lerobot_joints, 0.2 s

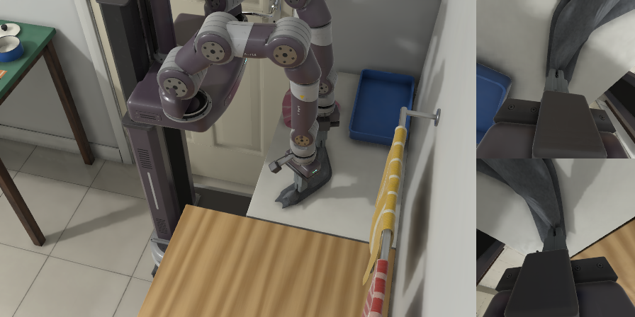R joints 0 41 32 104 0 2 -53, 375 -188 845, 1 0 -100, 81 -59 0, 3. L joints -28 48 24 95 24 9 -68, 401 -6 845, 4 -9 -99, -95 -32 -1, 4. Torso joints 780. Base. Camera 504 -1157 2070, -20 63 -75, 96 26 -4
{"right_j1.pos": -0.2, "right_j2.pos": 40.6, "right_j3.pos": 32.3, "right_j4.pos": 104.2, "right_j5.pos": 0.0, "right_j6.pos": 2.5, "right_j7.pos": -53.4, "right_grip.pos": 4, "left_j1.pos": -27.6, "left_j2.pos": 48.1, "left_j3.pos": 24.3, "left_j4.pos": 94.8, "left_j5.pos": 24.3, "left_j6.pos": 9.1, "left_j7.pos": -67.7, "left_grip.pos": 4, "t1.pos": 779.9, "forward.pos": 0.0, "left.pos": 0.0, "turn_left.pos": 0.0}

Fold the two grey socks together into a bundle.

{"right_j1.pos": -0.3, "right_j2.pos": 43.5, "right_j3.pos": 33.3, "right_j4.pos": 102.2, "right_j5.pos": 0.8, "right_j6.pos": 0.6, "right_j7.pos": -54.1, "right_grip.pos": 0, "left_j1.pos": -27.6, "left_j2.pos": 49.3, "left_j3.pos": 27.8, "left_j4.pos": 91.3, "left_j5.pos": 28.4, "left_j6.pos": 8.0, "left_j7.pos": -71.7, "left_grip.pos": 4, "t1.pos": 780.0, "forward.pos": 0.1, "left.pos": 0.0, "turn_left.pos": 0.0}
